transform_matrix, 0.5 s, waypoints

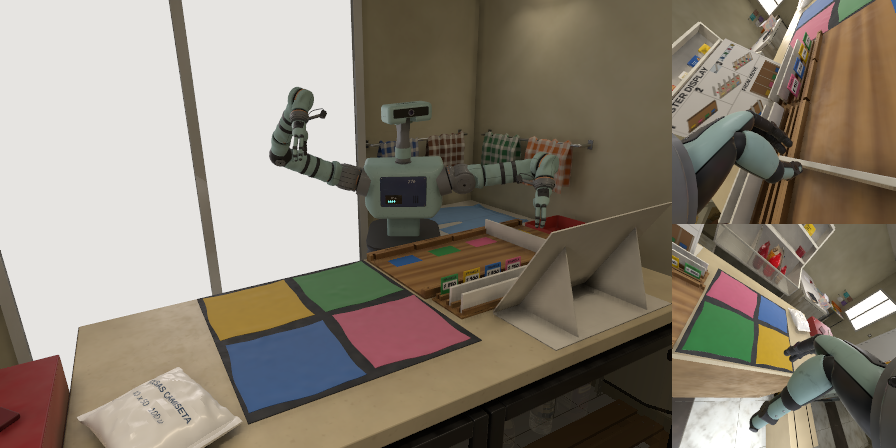R 441 -332 348, 0 0 -100, 100 0 0, 81, tips 13 -10 103, 18 89 104, 3 90 105. L 425 442 103, 1 -2 -100, -99 16 -1, 22, tips 12 -22 105, 17 -56 106, 3 -57 106. Base. Camera 1919 14 589, -94 -15 -31, -15 99 -5
right matrix: 0.000 1.000 0.001 0.441 1.000 0.000 0.001 -0.332 0.001 0.001 -1.000 0.348; gripper: 0.081; thumb: 0.013 -0.010 0.103; index: 0.018 0.089 0.104; middle: 0.003 0.090 0.105
left matrix: -0.158 -0.987 0.008 0.425 -0.987 0.158 -0.015 0.442 0.014 -0.011 -1.000 0.103; gripper: 0.022; thumb: 0.012 -0.022 0.105; index: 0.017 -0.056 0.106; middle: 0.003 -0.057 0.106
base: 0.000 0.000 0.000

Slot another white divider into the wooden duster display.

right matrix: 0.000 1.000 0.002 0.441 1.000 0.000 0.001 -0.332 0.001 0.002 -1.000 0.348
left matrix: 0.437 -0.899 -0.006 0.522 -0.899 -0.437 0.000 0.509 -0.003 0.006 -1.000 0.093; middle: 0.003 -0.056 0.106
